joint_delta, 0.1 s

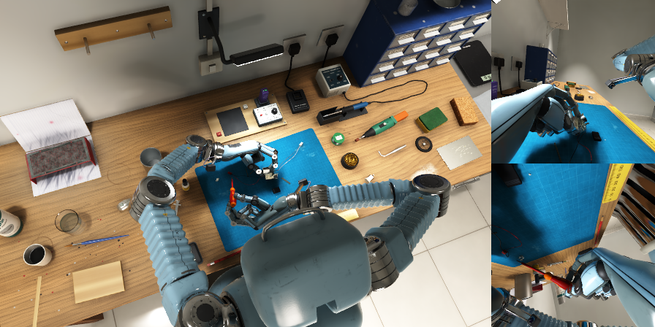R joints 30 72 -60 139 56 -10 -135, 358 6 123, 76 62 20, -37 67 -65, 15, tips 16 72 126, 25 103 127, 7 103 127, -10 65 57, -22 62 51. L joints 81 25 -107 57 13 59 105, 444 -136 52, -72 -28 -63, -19 96 -20, 16, tips 14 -73 127, 27 -104 128, 8 -106 127, -9 -64 58, -22 -62 51. Torso joints 327. Camera 100 156 1187, 32 -19 -93, -34 -94 8

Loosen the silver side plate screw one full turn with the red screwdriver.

R499501501502501500500486t502513495i498490497m500492497r500500500l501500500 L500501499504499494499486t503484494i498510498m499511498r500500500l501500500
